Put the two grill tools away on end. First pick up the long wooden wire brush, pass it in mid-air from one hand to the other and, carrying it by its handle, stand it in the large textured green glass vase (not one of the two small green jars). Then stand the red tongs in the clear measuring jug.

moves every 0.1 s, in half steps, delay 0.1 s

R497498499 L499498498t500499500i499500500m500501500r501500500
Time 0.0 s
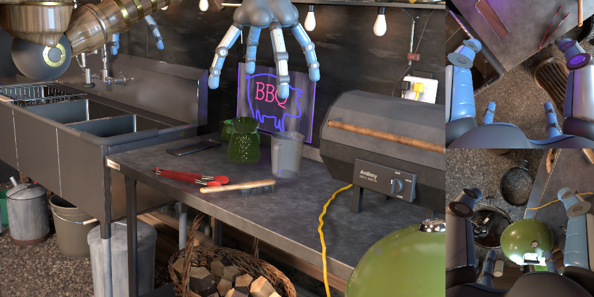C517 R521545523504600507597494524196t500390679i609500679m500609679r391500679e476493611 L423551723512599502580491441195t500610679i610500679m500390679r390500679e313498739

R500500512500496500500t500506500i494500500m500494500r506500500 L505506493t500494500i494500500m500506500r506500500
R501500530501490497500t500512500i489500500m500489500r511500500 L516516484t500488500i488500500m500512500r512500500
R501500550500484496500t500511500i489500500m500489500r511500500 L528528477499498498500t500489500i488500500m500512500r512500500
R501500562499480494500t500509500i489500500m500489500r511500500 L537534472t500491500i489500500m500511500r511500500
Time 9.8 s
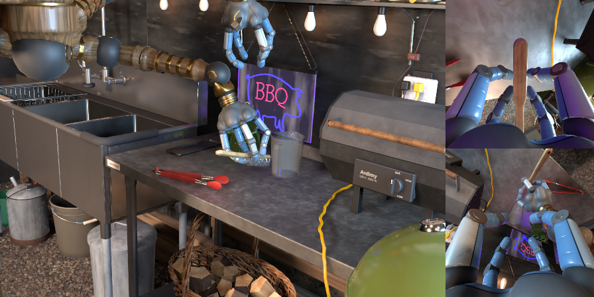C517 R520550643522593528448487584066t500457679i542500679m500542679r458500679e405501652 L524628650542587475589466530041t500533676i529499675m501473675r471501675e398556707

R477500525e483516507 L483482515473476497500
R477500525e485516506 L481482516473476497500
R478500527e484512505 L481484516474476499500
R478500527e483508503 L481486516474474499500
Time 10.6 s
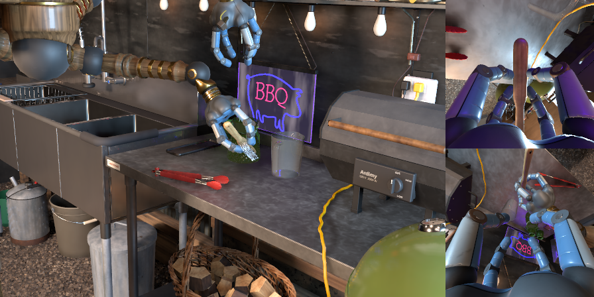C517 R511550655522593528449487585066t500457679i542500679m500542679r458500679e395505654 L518621657557573462568485572041t500533676i529499675m501473675r471501675e380566721

R481500523503500501500e490512503 L483488515474476499500
R482500520e490510503 L481488516474476499500e459546510
R483500519e489506502 L482488513473476497500e457548506
R483500519500500500500 L482488513473476497500
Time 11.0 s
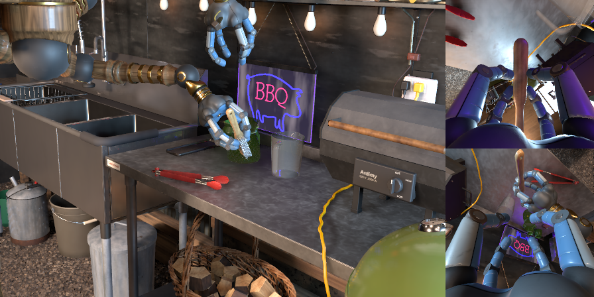C517 R507551661522593529449486585066t500457679i542500679m500542679r458500679e390507654 L514618661565564459553500585041t500533676i529500675m501473675r471501675e370574725

R483500519 L480488514474474499500
R484500516 L480490514474474499500
R486500515 L480488514473476497500
R486500515 L480490514473476497500i488510494m493508496
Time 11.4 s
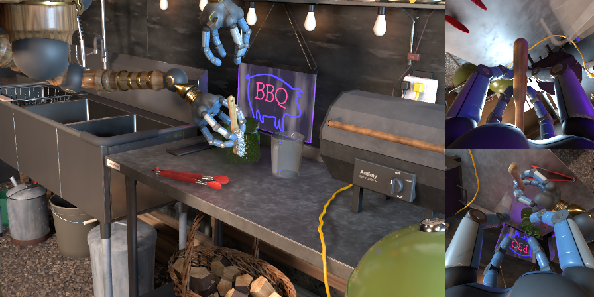C517 R504551666522593528449486585066t500457679i542500679m500542679r458500679e387507654 L511615665574555461535518592041t500533676i529500675m501473675r471501675e360583726

R487500514 L481490516474476499500
R487498514 L480490514474476499500
R489498513 L479490515473474497500
R488500512 L477490516475474496500
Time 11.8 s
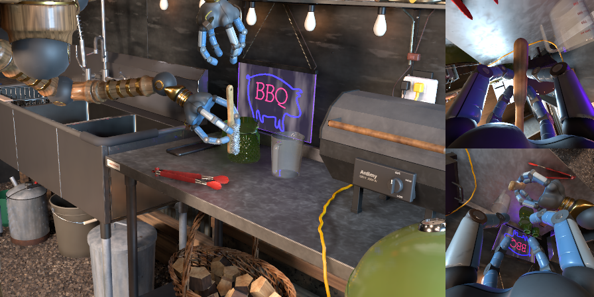C517 R501551670522593528449486585066t500457679i542500679m500542679r458500679e384508654 L507613669581546465518537591041t500533676i529500676m501473675r471501675e351596724

R488500512 L478490518476476498500
R490500511 L478488518477478500500
R492500510 L480490517478480499500e471546471
R492500507 L481490516480480498500m492507497e474542471
